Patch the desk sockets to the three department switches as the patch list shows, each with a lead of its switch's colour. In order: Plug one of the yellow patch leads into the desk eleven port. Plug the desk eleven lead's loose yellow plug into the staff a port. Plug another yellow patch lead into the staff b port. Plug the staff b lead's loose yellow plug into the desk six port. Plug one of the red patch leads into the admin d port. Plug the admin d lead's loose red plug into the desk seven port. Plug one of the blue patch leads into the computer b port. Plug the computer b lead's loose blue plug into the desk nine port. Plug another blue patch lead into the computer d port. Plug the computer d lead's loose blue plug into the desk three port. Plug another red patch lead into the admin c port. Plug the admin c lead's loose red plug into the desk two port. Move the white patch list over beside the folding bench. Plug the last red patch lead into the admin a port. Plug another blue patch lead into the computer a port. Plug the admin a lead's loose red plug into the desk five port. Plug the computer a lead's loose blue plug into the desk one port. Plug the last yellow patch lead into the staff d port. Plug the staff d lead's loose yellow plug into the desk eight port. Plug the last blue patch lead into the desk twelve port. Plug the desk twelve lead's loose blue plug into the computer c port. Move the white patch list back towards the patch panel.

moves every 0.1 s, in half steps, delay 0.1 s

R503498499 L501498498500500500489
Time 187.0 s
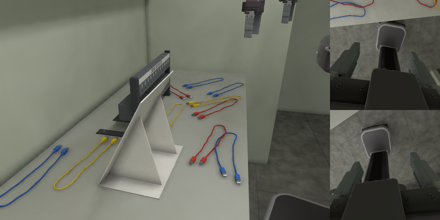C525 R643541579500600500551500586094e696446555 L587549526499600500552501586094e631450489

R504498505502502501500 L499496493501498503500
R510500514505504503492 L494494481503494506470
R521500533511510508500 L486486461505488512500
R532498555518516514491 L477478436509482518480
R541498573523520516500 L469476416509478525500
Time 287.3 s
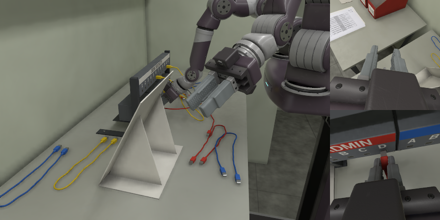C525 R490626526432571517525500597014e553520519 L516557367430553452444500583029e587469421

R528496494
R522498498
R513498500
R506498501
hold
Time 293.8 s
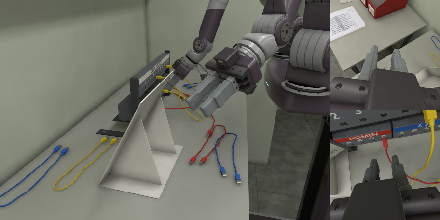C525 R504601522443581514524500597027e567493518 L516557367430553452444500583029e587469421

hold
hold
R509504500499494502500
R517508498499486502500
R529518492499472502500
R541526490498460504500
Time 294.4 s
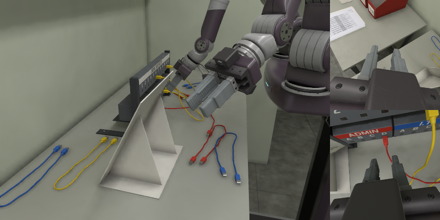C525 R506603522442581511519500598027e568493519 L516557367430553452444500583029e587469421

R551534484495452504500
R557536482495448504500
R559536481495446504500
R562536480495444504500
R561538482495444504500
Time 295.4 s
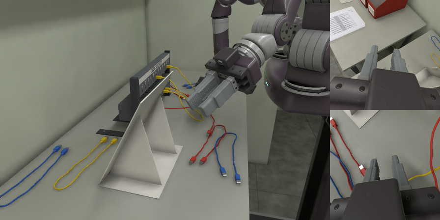C525 R535622513453575453431502572027e564510541 L516557367430553452444500583029e587469421

R561534487495450504500
R556530488498456504500
R540522492499468502500
R525512495499480502500
R513504498499490502500
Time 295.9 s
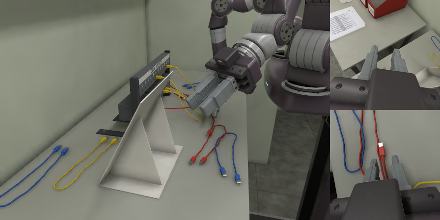C525 R549631510475572436407501537027e561520550 L516557367430553452444500583029e587469421

R504500500
hold
hold
R498500495
R491504486500500500497
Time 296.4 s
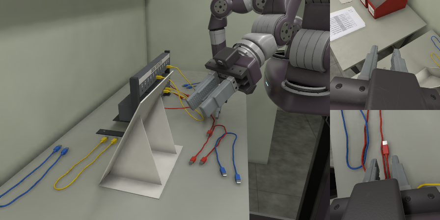C525 R551632510477572434406500533027e561521550 L516557367430553452444500583029e587469421

R484508474500502500500
R478510464
R473510457500502500500
R469512452
R470514450500502500500
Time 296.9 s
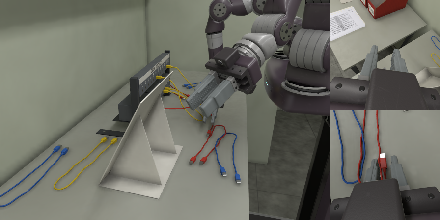C525 R545635500477572435406501534024e558524541 L516557367430553452444500583029e587469421

R470514453500504500500
R478518464
R486524475
R493528487
R499526497
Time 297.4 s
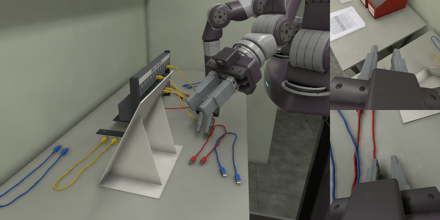C525 R538640490476572435407501536024e554529529 L516557367430553452444500583029e587469421

R512516499
R522506496
R529500497502500501500
R529500501
R522500514500500500500
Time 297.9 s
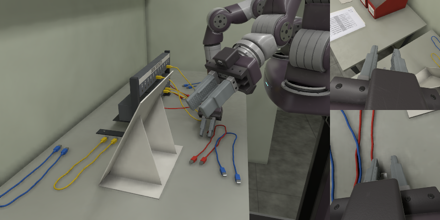C525 R542643489475572435407500536024e554533528 L516557367430553452444500583029e587469421

R517500524
R514500530
R514500534
R514500534
R513500532
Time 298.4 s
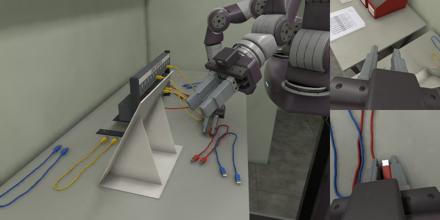C525 R545644496475572435407500536024e555534535 L516557367430553452444500583029e587469421

R513500527
R510502523
R505504512
hold
R501506503
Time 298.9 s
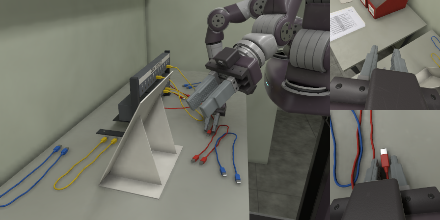C525 R547644500475571435407500536024e556534541 L516557367430553452444500583029e587469421

hold
hold
R501502503
R501500503501502498476
hold
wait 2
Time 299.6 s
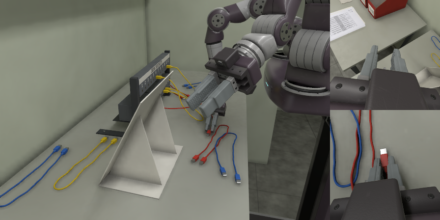C525 R547644500475572435407500536014e556534541 L516557367430553452444500583029e587469421

R504498502
R504490502
R502480501
R501462498
R501446498
R503440499500498500500
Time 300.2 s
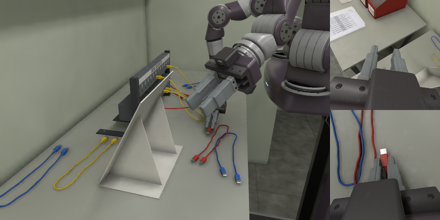C525 R547639501475572435407500537014e557529540 L516557367430553452444500583029e587469421

R502442501
R502454501
R502472501
R500488500
hold
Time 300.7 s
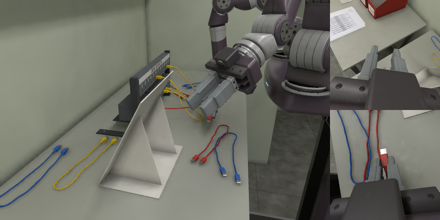C525 R547627501475572436407500536014e560516540 L516557367430553452444500583029e587469421

R502498501
hold
R502496501
R497490505500506500500
R494478512500512500500
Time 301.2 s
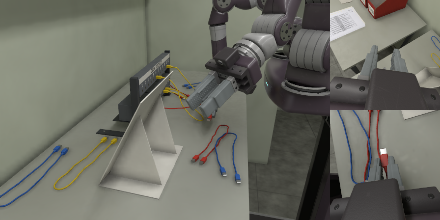C525 R547626501475572435407500537014e561515540 L516557367430553452444500583029e587469421

R485458524500522500500
R478440534500530500500
R470430545499540502500e535434511
R462428555499546502500e536432510 Le496494495
R459436562500550500500
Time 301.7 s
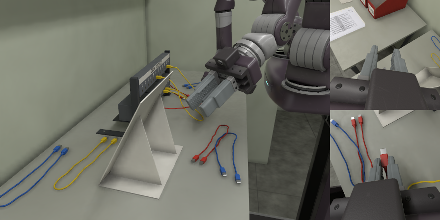C525 R541611510458572445421500561014e567503542 L516557367430553452444500583029e587469420

R460442565500550500500
R459444566500550500500
R459450566502550501500
R458452568502552501500
R459454571502552501500
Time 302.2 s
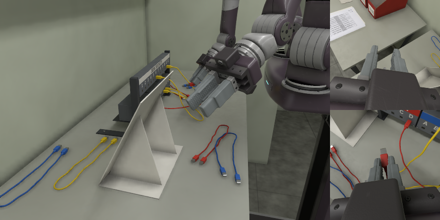C525 R529597527437572470457500590014e577488542 L516557367430553452444500583029e587469420

R460458572502550501500
R459464574500550500500
R455478573500550500500
R452494570503548499500
R451516556503538499500
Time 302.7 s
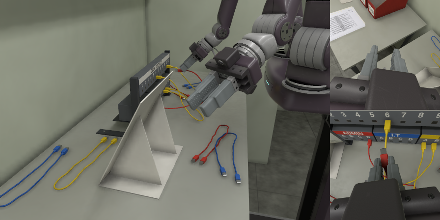C525 R517588546430571501502501600014e583482539 L516557367430553452444500583029e587469420

R454530537502526501500
R458536521502516501500
R466534514502512501500
R477524509500508500500
R487514502
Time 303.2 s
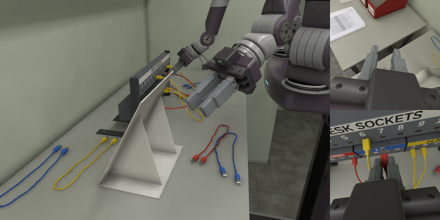C525 R506595554432571516523500597014e573490539 L516557367430553452444500583029e587469420

R496506500
hold
hold
R496500503502500501500
R493500505
R487498507
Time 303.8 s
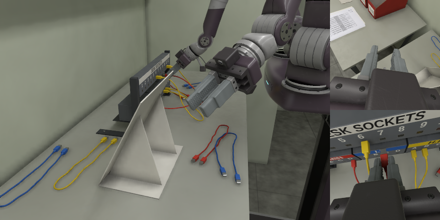C525 R504597555432571516523500597014e571493539 L516557367430553452444500583029e587469420

R480498508501502503500
R481498506
R484498505
R487498504
R487498504
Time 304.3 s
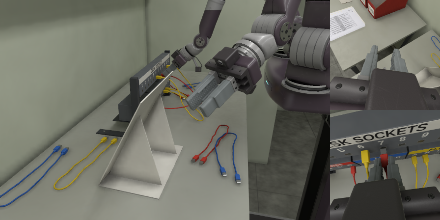C525 R499597556431570517524499597014e569495539 L516557367430553452444500583029e587469420

R489500503
hold
R496500503
hold
hold
R489500503
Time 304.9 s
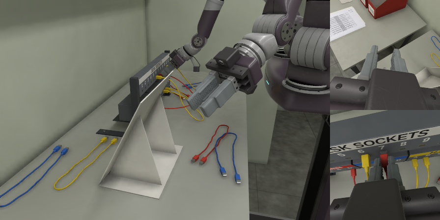C525 R497597557431570517524499597014e569495540 L516557367430553452444500583029e587469420

R485500503
R482502504
R478502507
R481500506499498502500
R479496505
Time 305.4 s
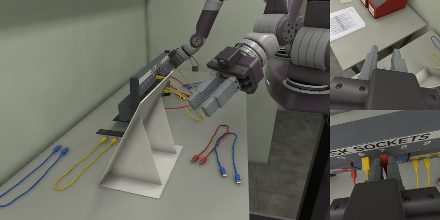C525 R496597557432571517524500597014e568496540 L517557367430553452444500583029e587469420

R479498505
R479500505
hold
hold
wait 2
R478498507
